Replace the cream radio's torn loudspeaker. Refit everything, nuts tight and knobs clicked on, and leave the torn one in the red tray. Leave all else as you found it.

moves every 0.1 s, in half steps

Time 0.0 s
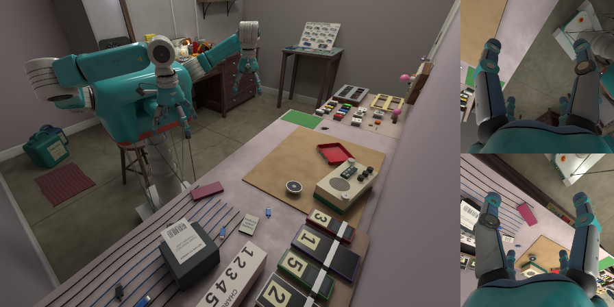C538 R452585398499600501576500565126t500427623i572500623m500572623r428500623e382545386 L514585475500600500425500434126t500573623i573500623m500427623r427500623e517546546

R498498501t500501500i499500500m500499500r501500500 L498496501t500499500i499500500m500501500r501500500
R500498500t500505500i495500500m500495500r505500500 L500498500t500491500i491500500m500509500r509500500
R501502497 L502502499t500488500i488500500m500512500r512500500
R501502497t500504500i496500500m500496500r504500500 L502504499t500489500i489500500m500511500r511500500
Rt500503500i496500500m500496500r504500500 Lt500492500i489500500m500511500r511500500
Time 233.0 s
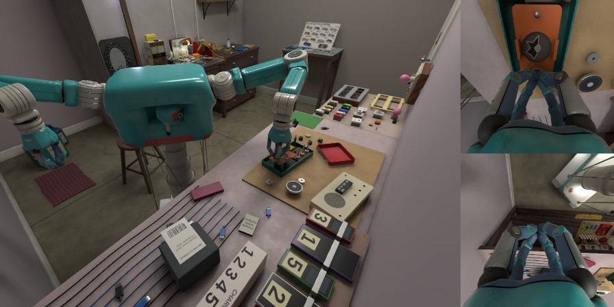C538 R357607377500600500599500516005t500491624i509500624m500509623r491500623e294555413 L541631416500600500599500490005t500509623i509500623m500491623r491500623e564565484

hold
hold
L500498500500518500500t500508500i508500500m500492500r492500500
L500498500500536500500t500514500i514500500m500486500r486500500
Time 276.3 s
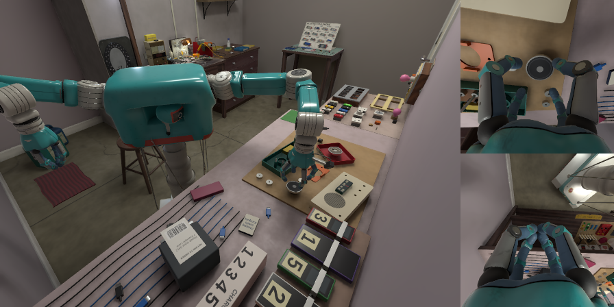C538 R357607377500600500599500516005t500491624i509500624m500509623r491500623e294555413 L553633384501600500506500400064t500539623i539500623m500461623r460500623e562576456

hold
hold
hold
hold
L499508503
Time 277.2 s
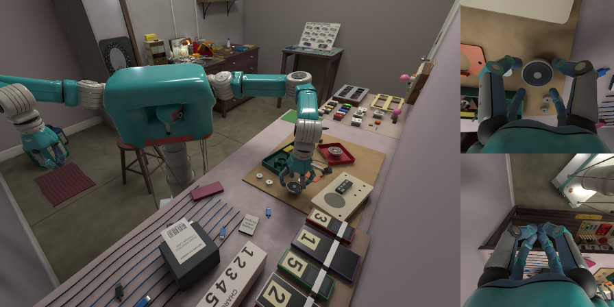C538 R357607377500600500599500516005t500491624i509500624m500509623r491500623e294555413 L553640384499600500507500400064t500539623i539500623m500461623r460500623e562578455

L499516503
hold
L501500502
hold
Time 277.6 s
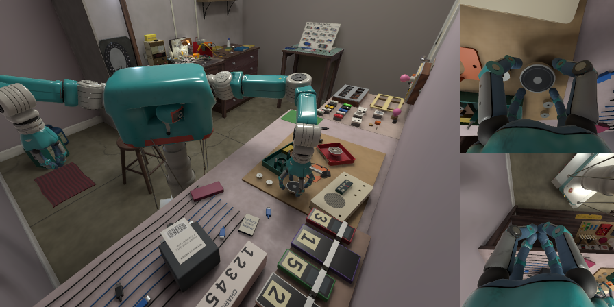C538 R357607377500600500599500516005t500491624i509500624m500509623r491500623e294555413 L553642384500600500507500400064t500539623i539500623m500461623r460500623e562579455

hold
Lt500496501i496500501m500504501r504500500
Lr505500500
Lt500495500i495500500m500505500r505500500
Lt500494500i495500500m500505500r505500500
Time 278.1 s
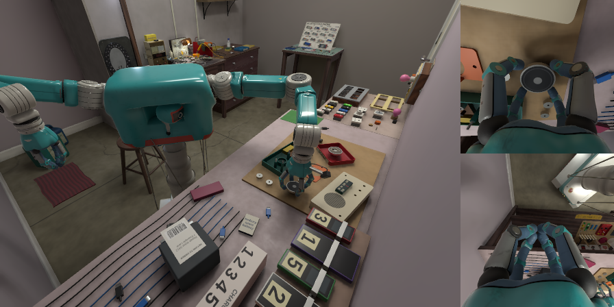C538 R357607377500600500599500516005t500491624i509500624m500509623r491500623e294555413 L553642384500600500507500400055t500534623i535500623m500465623r465500623e562580455

Li495500500m500505500r506500500
Lt500495498i493500498m500507498r507500498
Lt500490496i485500495m500515495r515500495
Lt500484494i478500491m500523491r523500491
L498494501t500484494i478500491m500523491r523500491
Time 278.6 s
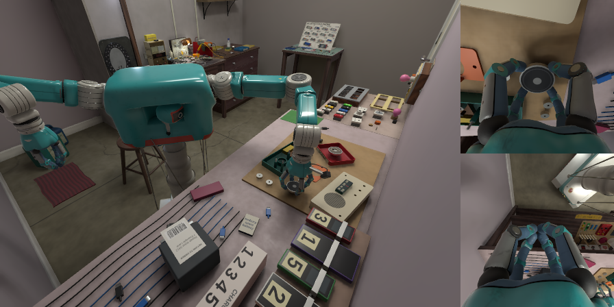C538 R357607377500600500599500516005t500491624i509500624m500509623r491500623e294555413 L553643384500600500507500400049t500531623i531500622m500468623r468500623e562580455

L498486501i478500492
L499474503
L501458502
L500442504
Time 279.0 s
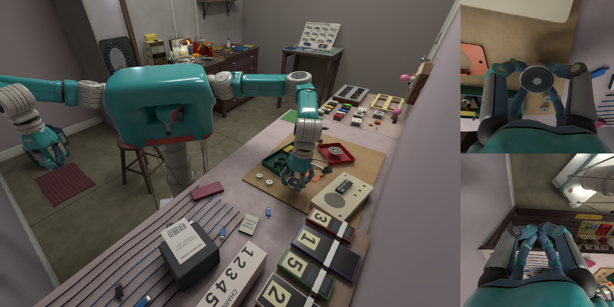C538 R357607377500600500599500516005t500491624i509500624m500509623r491500623e294555413 L553636384499600500507500400049t500531622i531500622m500468622r468500623e562578456

L499430516
L497428533
L494434557
L492448581
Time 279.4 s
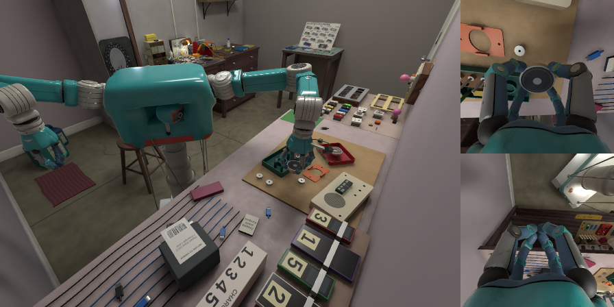C538 R357607377500600500599500516005t500491624i509500624m500509623r491500623e294555413 L552623393500600500507500400049t500531622i531500622m500468622r468500623e563571463

L491468595
L491486604
L490498602
L490504593
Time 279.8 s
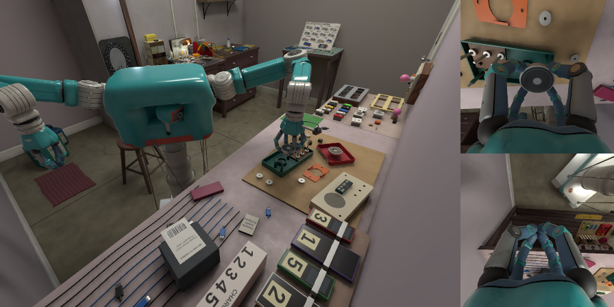C538 R357607377500600500599500516005t500491624i509500624m500509623r491500623e294555413 L550621415500600499507499400049t500531622i531500622m500468622r468500623e564564483

L491518570
L495530546
L498528522
L499518507
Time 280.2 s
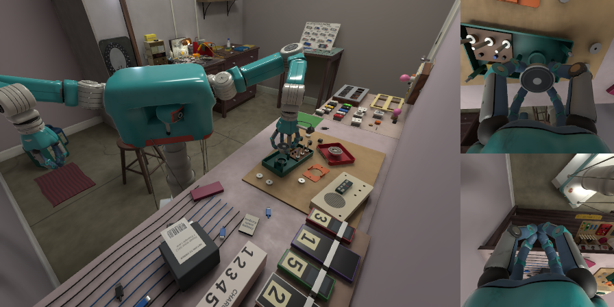C538 R357607377500600500599500516005t500491624i509500624m500509623r491500623e294555413 L549627423500600500507500400049t500531622i531500622m500468622r468500623e562560493

L500508500
hold
hold
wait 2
L501504502
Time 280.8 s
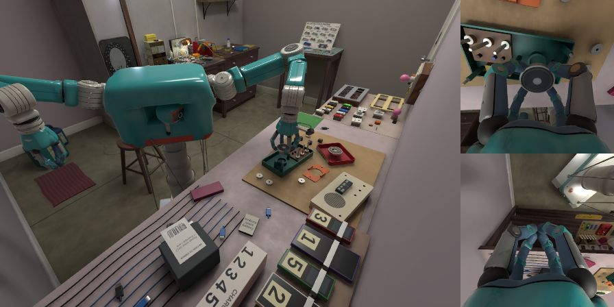C538 R357607377500600500599500516005t500491624i509500624m500509623r491500623e294555413 L549628423500600500507500400049t500531622i531500622m500468622r468500623e563561493

L503512501
L501524502500502500500
L500532500
L500534500
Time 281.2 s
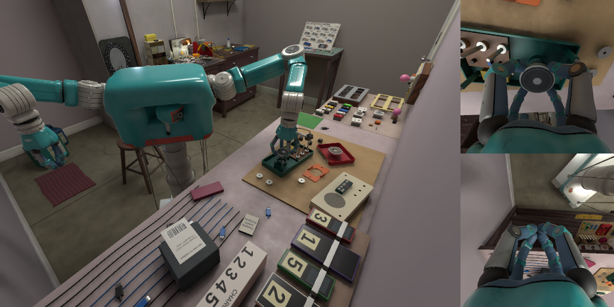C538 R357607377500600500599500516005t500491624i509500624m500509623r491500623e294555413 L550634423500600500506500400049t500531622i531500622m500468622r468500623e563562492

L498532501
L499526503
L499518503
L501512502
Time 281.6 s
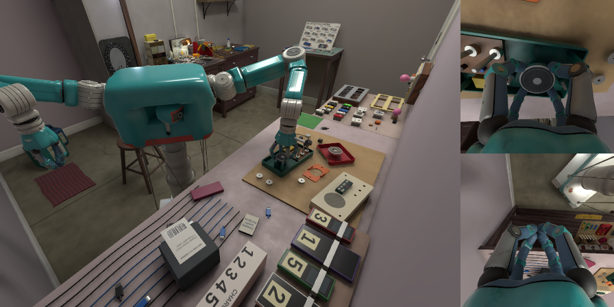C538 R357607377500600500599500516005t500491624i509500624m500509623r491500623e294555413 L550640423500600500506500400049t500531622i531500622m500468622r468500623e564563490

L500508500
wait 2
Lt500489497i484500495m500517495r517500495
L499500503t500496499i494500499m500506499r506500499
L501498502t500501500i501500500m500499500r499500500
L500496500t500502500i502500500m500498500r498500500
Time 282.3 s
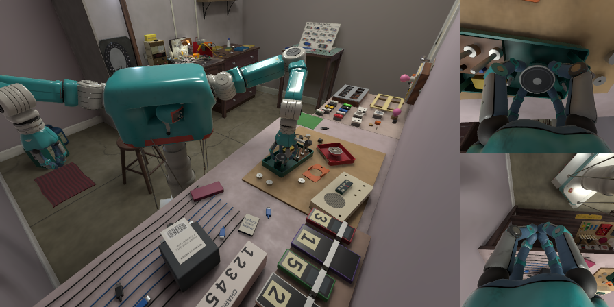C538 R357607377500600500599500516005t500491624i509500624m500509623r491500623e294555413 L550640423500600500506500400052t500532623i532500623m500467623r466500623e564564490

L500492500t500503500i503500500m500497500r497500500
L498484501t500504500i504500500m500496500r497500500
L499472503t500505500i505500500m500496500r496500500
L501466502
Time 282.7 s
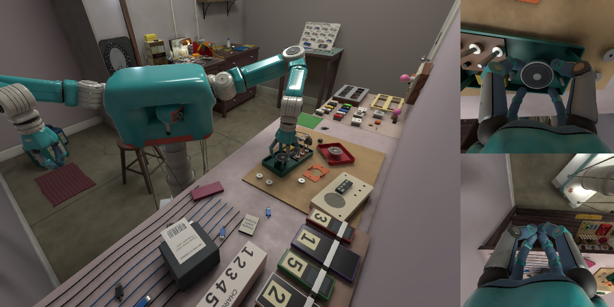C538 R357607377500600500599500516005t500491624i509500624m500509623r491500623e294555413 L550636423500600500506500400061t500537623i537500623m500463623r463500623e563563491

L501476502
hold
hold
hold
L500490500t500492500i492500500m500508500r508500500
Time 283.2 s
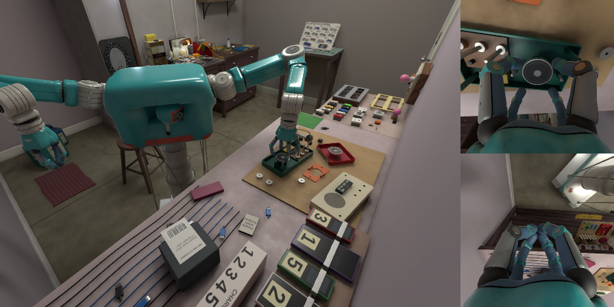C538 R357607377500600500599500516005t500491624i509500624m500509623r491500623e294555413 L550634423500600500506500400062t500538623i538500623m500462623r462500623e563562492

L500478500t500489500i489500500m500511500r512500500
L503462501t500489500i489500500m500511500r512500500
L511452499t500489500i489500500m500511500r512500500
L533458490502504499500t500489500i489500500m500511500r512500500
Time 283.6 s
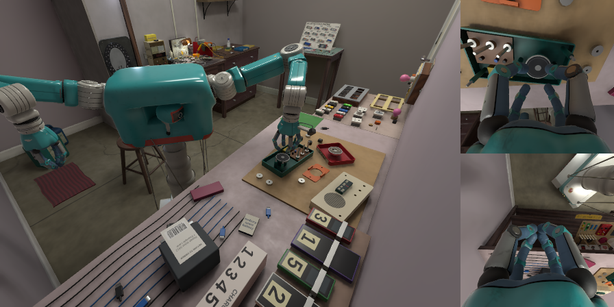C538 R357607377500600500599500516005t500491624i509500624m500509623r491500623e294555413 L551626422500600500505500400035t500524623i525500623m500475623r476500623e563561493

L556472482502510499500t500499500i498500500m500502500r503500500
L579486475500512500500t500494497i490500496m500510496r510500496
L591498471499514498500t500497500i496500500m500505500r503500500
L584516474499514498500t500494499i493500498m500508498r508500498
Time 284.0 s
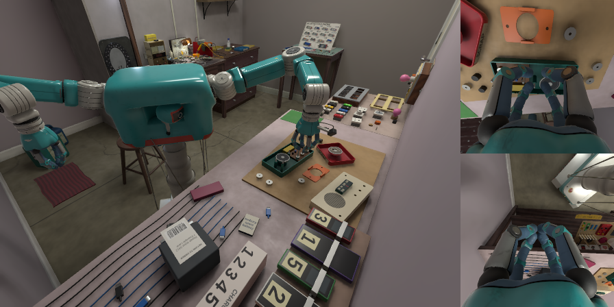C538 R357607377500600500599500516005t500491624i509500624m500509623r491500623e294555413 L568624417500600500496500400021t500518622i518500622m500483622r483500622e564563489

L568532478500512500500t500491497i488500495m500512495r513500494
L544546489t500501500i500500501m500500501r501500500
L522550495499502498500t500497499i495500498m500505498r505500498e503510485
L506538499t500505503i507500504m500493504r493500504
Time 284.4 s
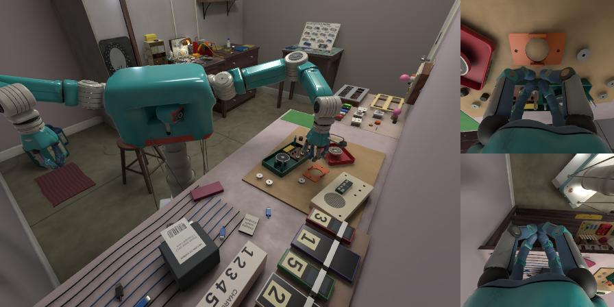C538 R357607377500600500599500516005t500491624i509500624m500509623r491500623e294555413 L577634414500600500492500400012t500514621i512500620m500488620r490500620e565567484

L500520500t500498500i497500499m500503499r502500500
L499510503t500503502i505500503m500495503r493500503
Lr495500502
hold
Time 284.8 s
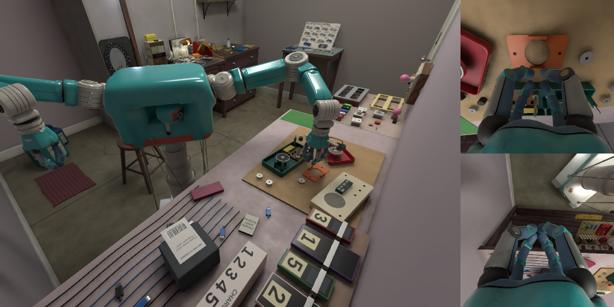C538 R357607377500600500599500516005t500491624i509500624m500509623r491500623e294555413 L577637414500600500492500400018t500517623i516500623m500484623r484500623e565567484

hold
hold
L498508501
L499518503
L499530503
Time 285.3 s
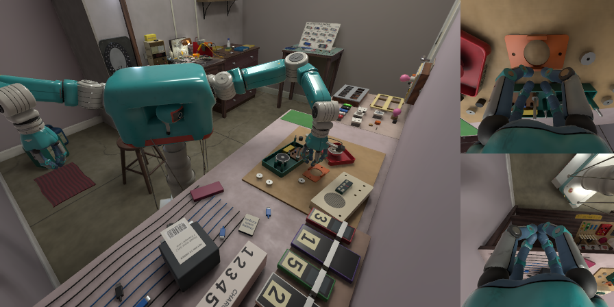C538 R357607377500600500599500516005t500491624i509500624m500509623r491500623e294555413 L576639414500600500492500400020t500517623i517500623m500483623r483500623e565568483

L499536503
L498528501
L498516501
hold
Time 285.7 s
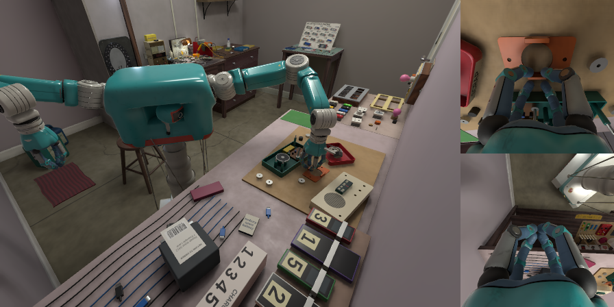C538 R357607377500600500599500516005t500491624i509500624m500509623r491500623e294555413 L576645414500600500492500400020t500517623i517500623m500483623r483500623e566569482

hold
L501498502
hold
Lt500496500i496500500m500505500r504500500
Lt500495500i495500500r505500500
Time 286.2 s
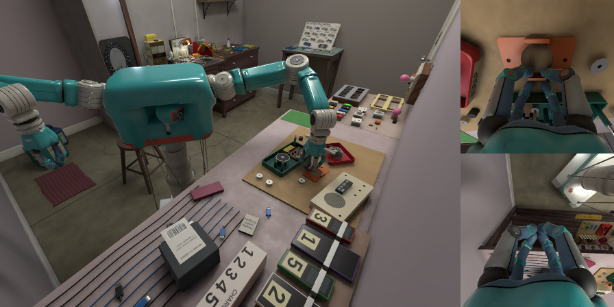C538 R357607377500600500599500516005t500491624i509500624m500509623r491500623e294555413 L576645414500600500492500400019t500516623i516500623m500484623r484500623e566570482

Lt500495500i495500500m500506500r505500500
Lt500495500i495500500m500505500r505500500
Lt500498499i497500498m500504498r503500498
Lt500495497i492500496m500509495r508500496
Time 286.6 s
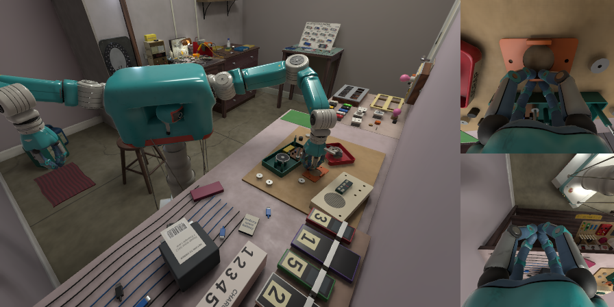C538 R357607377500600500599500516005t500491624i509500624m500509623r491500623e294555413 L576645414500600500492500400009t500511624i512500623m500489624r488500623e566569482

Lt500492494i488500492m500514491r512500492
Lt500492495i488500493r512500493
L500496500m500512493
L500488500
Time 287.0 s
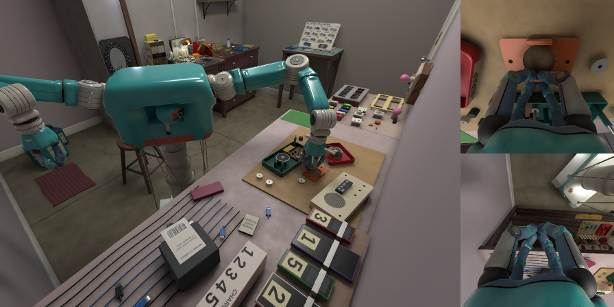C538 R357607377500600500599500516005t500491624i509500624m500509623r491500623e294555413 L576645414500600500492500400006t500510622i510500622m500490622r490500622e566570482

L500478500
L498462501
L498450501
L501442502
